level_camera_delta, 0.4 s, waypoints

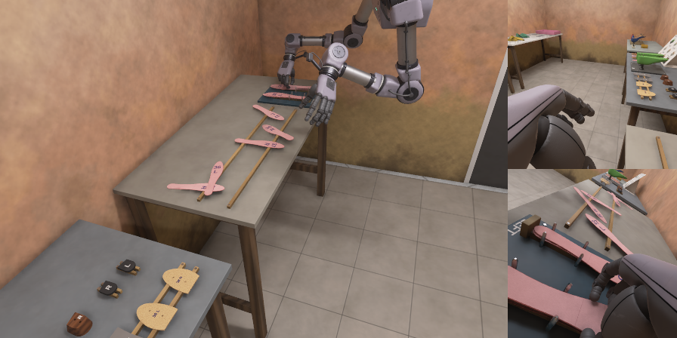R 125 799 1836, 8 99 -6, -51 -2 -86, 20, tips 16 22 109, 23 69 110, 5 44 66, -12 42 58, -28 39 53. L 127 575 1102, -60 79 -12, -13 5 99, 96, tips 15 12 123, 26 -105 124, 5 -106 125, -16 -106 122, -40 -102 103. Base. Camera 1628, -5 58 81, 100 9 0

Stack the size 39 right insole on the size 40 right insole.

R504504498500500500485t500503499i500497499m500500500r500500500l500500500 L500501500 B500500500
